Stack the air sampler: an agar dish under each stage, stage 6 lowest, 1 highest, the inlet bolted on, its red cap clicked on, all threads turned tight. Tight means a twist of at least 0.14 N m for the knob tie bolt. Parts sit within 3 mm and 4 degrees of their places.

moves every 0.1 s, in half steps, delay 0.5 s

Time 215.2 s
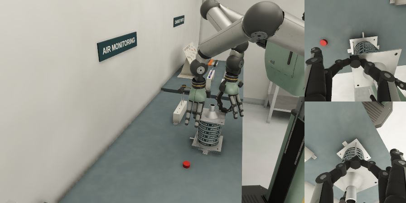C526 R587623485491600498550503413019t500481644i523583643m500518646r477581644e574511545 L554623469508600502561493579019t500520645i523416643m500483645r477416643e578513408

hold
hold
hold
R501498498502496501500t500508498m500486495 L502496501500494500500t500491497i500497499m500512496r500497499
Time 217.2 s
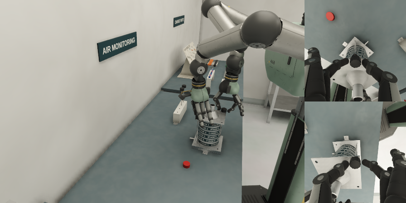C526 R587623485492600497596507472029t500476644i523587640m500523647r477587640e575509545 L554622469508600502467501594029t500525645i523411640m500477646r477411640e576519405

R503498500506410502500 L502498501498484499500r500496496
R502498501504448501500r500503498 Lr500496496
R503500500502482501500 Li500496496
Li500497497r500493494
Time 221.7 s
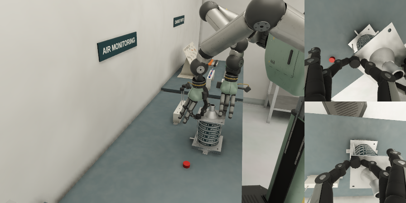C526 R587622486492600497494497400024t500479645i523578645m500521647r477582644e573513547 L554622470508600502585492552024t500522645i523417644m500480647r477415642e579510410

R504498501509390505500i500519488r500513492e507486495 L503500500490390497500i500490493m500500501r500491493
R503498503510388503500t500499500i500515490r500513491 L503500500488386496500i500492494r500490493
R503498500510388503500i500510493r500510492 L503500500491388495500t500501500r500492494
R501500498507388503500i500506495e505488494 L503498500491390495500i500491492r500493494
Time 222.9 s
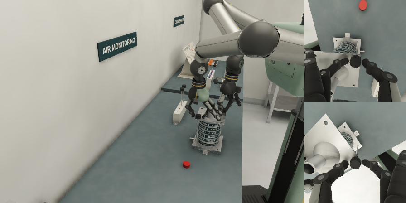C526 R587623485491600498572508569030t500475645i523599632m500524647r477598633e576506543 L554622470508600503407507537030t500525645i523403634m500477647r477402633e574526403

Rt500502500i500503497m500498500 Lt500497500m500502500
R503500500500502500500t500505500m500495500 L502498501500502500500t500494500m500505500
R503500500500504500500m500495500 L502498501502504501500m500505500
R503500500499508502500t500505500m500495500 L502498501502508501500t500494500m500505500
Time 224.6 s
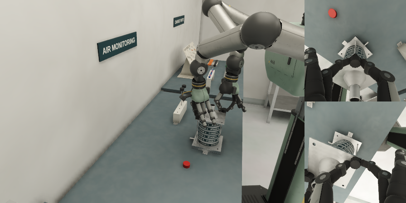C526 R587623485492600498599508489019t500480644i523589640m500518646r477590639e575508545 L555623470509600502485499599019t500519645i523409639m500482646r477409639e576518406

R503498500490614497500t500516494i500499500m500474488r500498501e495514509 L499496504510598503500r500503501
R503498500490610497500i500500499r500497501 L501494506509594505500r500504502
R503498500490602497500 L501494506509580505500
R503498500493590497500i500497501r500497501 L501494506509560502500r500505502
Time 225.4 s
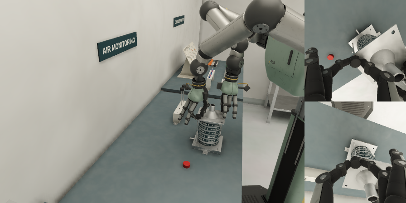C526 R587623486492600498482496402019t500481644i523583643m500518647r477580644e573514547 L554623469508600502595492531019t500520645i523411640m500483646r477418643e579509412

R503498500500496500500t500508497m500486495 L501494506501496498500t500491497m500513496
R503498500500488500500t500499500i500501500m500499500r500501500 L501494506501488498500t500499500m500501500e499500504
R503498500502472501500m500501500 L502496504498470499500t500501500m500499500
R503498500503452503500 L502496504497450497500
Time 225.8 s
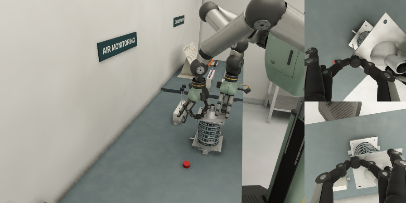C526 R587623486492600498458495409019t500481644i523578645m500518647r477578645e573514547 L554623469508600502598492517019t500520645i523411640m500483646r477422645e580508412

R503500500505424504500t500499500m500501500 L502498501495424496500t500501499m500500499
R500500500507400503500r500499500e505490497 L501500498491400495500m500500499
R500498500507392503500t500497500m500503500 L504500498491390495500t500503500m500498500
R503498500509390505500m500503499 L506500499491388495500t500503500
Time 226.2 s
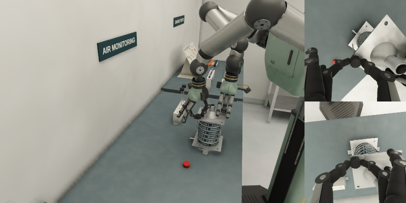C526 R587623486492600498468495405022t500479645i523579644m500520647r477578645e573514547 L554622470508600502596492527022t500521646i523411640m500481647r477422645e580507412

R504498501509388505500e505486497 L504500498490386497500m500498500
R504498501509388505500i500510494r500511494 L503500500488390496500
R503498500509390505500t500499500i500514492r500514492 L503498500491390495500i500498498r500495498e492524494
R502500501510388503500i500516490r500518489 L503500500491388495500i500493495r500486492
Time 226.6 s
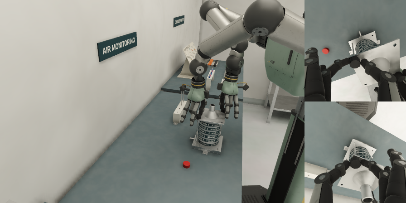C526 R587623485492600497534500406025t500478645i523579644m500521647r477578645e574512547 L554622470508600503558493581025t500522645i523411640m500479646r477422645e578513408

R503500500510388503500t500499500i500512492r500515490e505488494 L503500500491390495500i500489492r500483490
R503498500507390503500i500510492r500511492 L503500500491392495500r500484490
R503498500507388503500i500507494r500507495e508486496 L503498500490402497500i500494495r500488491
R503500500509388505500i500505496r500504497 L503498500491420498500i500496496r500492494
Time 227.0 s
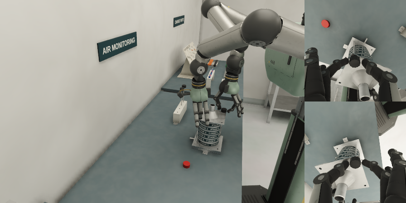C526 R587622486491600497592507462029t500476645i523586641m500523646r477585641e575509545 L554622470508600503478499597029t500524645i523411640m500477646r477421644e576519405

R502498501509398505500 L503498500496454499500
R503498500507410503500r500501499e505490497 Li500496496r500496496
R503498500504446501500 Li500498498r500497497
hold
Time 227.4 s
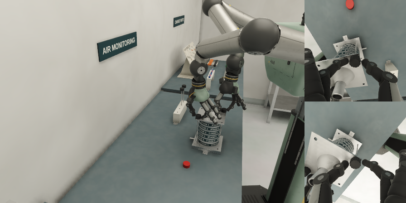C526 R587623485492600497590509544030t500475645i523599631m500524646r477600631e576506544 L554622470508600503415506553029t500525645i523402633m500477646r477401633e575525403

Lr500496497
Li500498498
Rt500501500m500499500 Lt500498500i500494495m500501500r500498498
R500500500500502500500t500505500m500495500 L504500501500502500500t500495500m500504500
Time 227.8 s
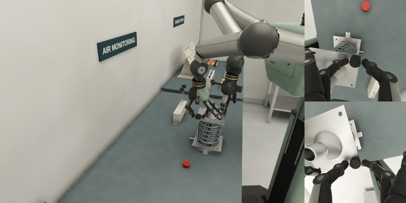C526 R587623486491600498547506588030t500475645i523602629m500524646r477602629e578504542 L554622470508600503406507534029t500525645i523402633m500477646r477400631e574526403

R500500500500504500500 L504500501500504500500
R502498501499508502500 L502500501500508500500t500495500m500504500
R503498500497512500500t500505500m500495500 L502498501502512501500t500501500m500504501
R503498500498526499500t500503499m500495499 L503498500503524500500t500497499m500504499
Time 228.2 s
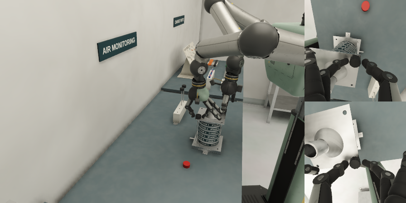C526 R587622486492600498546506588030t500475645i523602629m500524646r477603629e578504543 L554622470508600502406507534029t500524645i523404635m500477646r477397629e574526403

R503498500497542497500t500509497i500496504m500486495r500495504 L503498500504542501500t500491497i500502502m500514495r500504504e502486507
R502500501494570498500t500515494i500494505m500477490r500494505 L502498501506566502500t500484494i500506505m500522490r500506505
R502500501491598498500t500516493i500494505m500475488r500494505e495510506 L502498501507586503500t500488495i500508507m500517493r500506505
R503498500493608497500t500517493i500494505m500475489r500494505 L502496501509594505500t500490497i500507506m500514495r500506505
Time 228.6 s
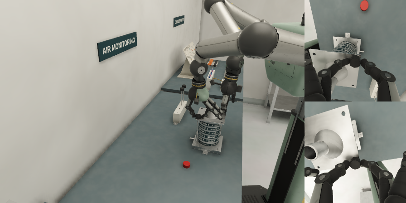C526 R587623486491600497551507586023t500479645i523602629m500520647r477603629e577504543 L554622470508600502409506540023t500521645i523398630m500480647r477398629e574526403

R501498498493612497500i500494505r500494505 L502496501509598505500t500489496i500506505m500516493r500506505
R500498500490612497500i500493505r500493505e494516511 L500496500509598505500t500487495i500506504m500519492r500507505
R500498500490612497500r500493504 L500496503509596505500t500486494i500505504m500521490
R500498500493612497500r500493504 L500496503509596505500t500484494m500524490r500504503
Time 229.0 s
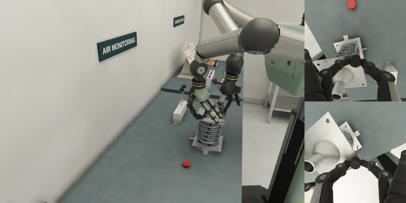C526 R587623486492600497586509550019t500480645i523597634m500518646r477598633e576506544 L555623470509600502436504577020t500520645i523402633m500482646r477402633e575522404

R500498500493610497500i500496503r500493504e495512506 L499496504510596503500i500504503r500505503
R500498500490610497500i500495503r500493504 L499494504510596503500i500503502
R500496500490612497500i500496502r500493504 L499494504511596506500i500501501m500523490r500502501
R501496498491610498500i500499500r500494503e495510503 L498494506511596506500t500484493r500502501
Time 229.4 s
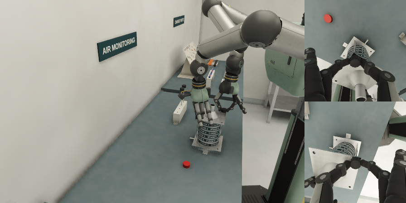C526 R587623486492600497597508479019t500481644i523591638m500518646r477592638e575508545 L555623470509600502494499600020t500520645i523409638m500482646r477409638e576519406

R501498498491610498500i500499500m500474488 L499494507510596503500r500502501
R501498498491606498500t500515494i500497502e495510506 L499494507509580502500
R500496500491594498500 L499494507506560502500r500503501
R500498500494556498500i500496502r500499500 L499494507506534502500
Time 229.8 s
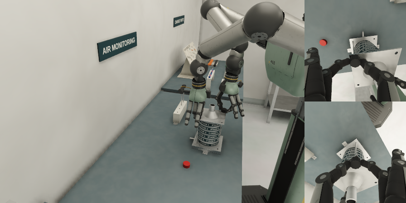C526 R587623486492600498541501409019t500481644i523585642m500518646r477582643e574513547 L555623469508600502568493573020t500520645i523413641m500482646r477414642e578512409

R500498500497520500500i500499500 Lr500503501
Lr500504502
Ri500499500
Rt500512496i500498501m500480492 Lt500488495m500517493
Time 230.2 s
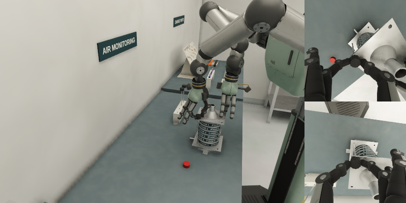C526 R587623486492600498466496406019t500481644i523583643m500518647r477579645e573515547 L555623469508600501597492523020t500520645i523412641m500482645r477416643e579508412

R500498500499494502500t500504499i500499501m500493498 L501494508500494500500t500496498m500506498r500499499
R500498500499488502500t500499500i500501500m500501500 L501494508500488500500t500501500m500499500r500498499
R500498500502472501500e502490504 L501494508498472499500
R500498500503450503500t500499500 L502498504497450497500t500501500r500498499e495510496
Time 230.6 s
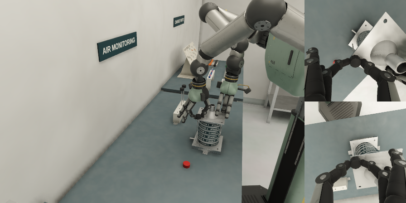C526 R587623486492600498458495409019t500481644i523582644m500518647r477578645e573515547 L555623469508600502598492517020t500520645i523412641m500482645r477420644e580508412

R503498500506422502500m500501500 L503500500494422495500t500501500m500500499
R503498500507400503500t500497500m500503500 L503500497491400495500t500503500m500498500
R503500500509388505500m500503499e505488497 L503500497491388495500
R503500500509388505500 L506500499491388495500
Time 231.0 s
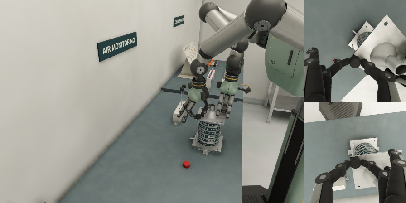C526 R587623486492600498467495406022t500480644i523582644m500520647r477578645e573514547 L554622470508600502596492527023t500521645i523412641m500480646r477419644e579508412

R503498500510390503500i500509494r500511495 L504498498490390497500
R503498500510388503500t500499500i500512493r500517491e505486497 L503498500490388497500e489526491
R503498500507386503500t500499500i500513492r500516490 L503500500491388495500t500501500i500497498r500495498
R503498500507386503500i500512491r500514490 L503500500491388495500i500493495r500489493
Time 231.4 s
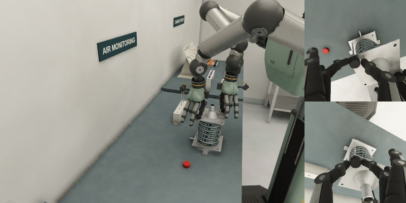C526 R587623486491600497525499403026t500478645i523582644m500522647r477578645e573513547 L554623470509600502565493576026t500523645i523412641m500479646r477418643e578511410

R503500500509388505500e505486494 L503500500488388496500r500488493
R502500501509390505500r500507494 L503498500490392497500i500491493m500500501r500488492
R503498500509390505500i500504496r500504497 L503498500493404497500i500492494m500499501r500490492e495520496
R503498500507392503500t500499500 L503500500493424497500i500493494r500493494
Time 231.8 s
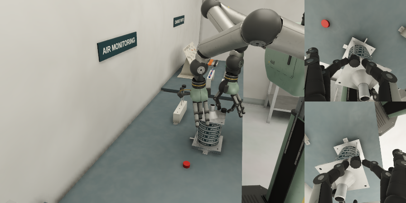C526 R587623486492600497592507462029t500476645i523593637m500524646r477592638e575509545 L554622470508600503478499598028t500524645i523412640m500478646r477417643e576519405

R503498500507398503500e507488495 L503500500496456499500r500495495
R502498501507412503500 L502498501500486500500i500497497r500496497
R502498501506446502500 L503498500500498500500i500498498
hold
